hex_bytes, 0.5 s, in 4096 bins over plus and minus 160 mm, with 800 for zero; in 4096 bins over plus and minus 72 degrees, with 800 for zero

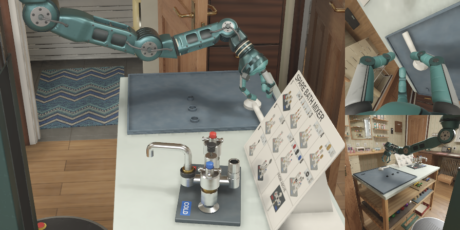R 293 846 1684, 34 94 2, -60 20 78, 41, tips 0 -28 153, 25 14 153, -25 14 153. Base. Camera 956, 0 48 88, 100 1 0

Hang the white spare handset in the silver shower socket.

899872A0D800800800B8F800800800800800800800800800800800800
